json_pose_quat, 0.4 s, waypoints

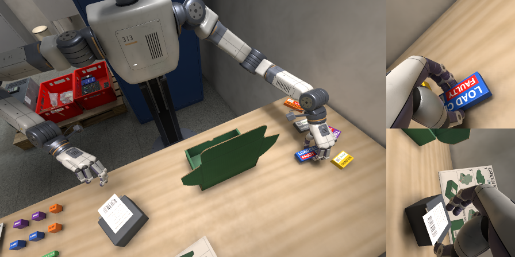R 434 -341 153, 52 -11 -85, 54 81 22, 57, tips 15 11 124, 24 82 125, 7 83 125, -10 40 66, -21 39 59. L 649 459 36, 7 0 -100, -99 9 -7, 36, tips 15 -20 124, 23 -70 126, 6 -70 125, -10 -41 57, -22 -41 52. Base. Camera 812 -65 726, -58 17 -79, 41 91 -11
{"right": {"position": [0.434, -0.341, 0.153], "rotation": [0.275, 0.303, 0.912, 0.029], "gripper": 0.057, "thumb": [0.015, 0.011, 0.124], "index": [0.024, 0.082, 0.125], "middle": [0.007, 0.083, 0.125], "ring": [-0.010, 0.040, 0.066], "little": [-0.021, 0.039, 0.059]}, "left": {"position": [0.649, 0.459, 0.036], "rotation": [0.023, -0.673, 0.739, -0.024], "gripper": 0.036, "thumb": [0.015, -0.020, 0.124], "index": [0.023, -0.070, 0.126], "middle": [0.006, -0.070, 0.125], "ring": [-0.010, -0.041, 0.057], "little": [-0.022, -0.041, 0.052]}, "base": [0.000, 0.000, 0.000]}

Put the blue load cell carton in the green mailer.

{"right": {"position": [0.435, -0.342, 0.153], "thumb": [0.015, 0.010, 0.124], "index": [0.023, 0.082, 0.125], "ring": [-0.010, 0.040, 0.065], "little": [-0.021, 0.040, 0.058]}, "left": {"position": [0.613, 0.453, 0.116], "rotation": [0.023, -0.611, 0.791, -0.026], "gripper": 0.021, "thumb": [0.016, -0.031, 0.122], "index": [0.023, -0.065, 0.124], "middle": [0.006, -0.066, 0.124], "ring": [-0.010, -0.044, 0.055], "little": [-0.021, -0.040, 0.052]}}
